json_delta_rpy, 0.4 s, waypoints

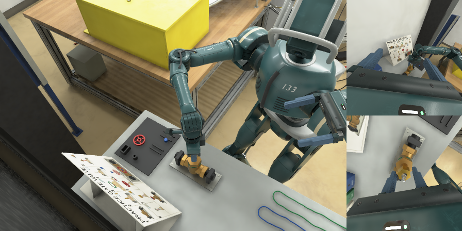R 471 -12 150, 1 0 -100, -46 -89 0, 42. L 297 224 497, 85 -46 -26, -48 -88 -3, 110. Base. Camera 716 440 1077, -23 -56 -79, -87 49 -10

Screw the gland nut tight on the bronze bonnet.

{"right": {"position": {"x": 0.4, "y": -0.1, "z": 0.2}, "rotation": {"roll": 0.1, "pitch": 0.1, "yaw": 52.5}}, "base": {"forward": -0.1, "left": 0.0, "turn_left": 0.0}}
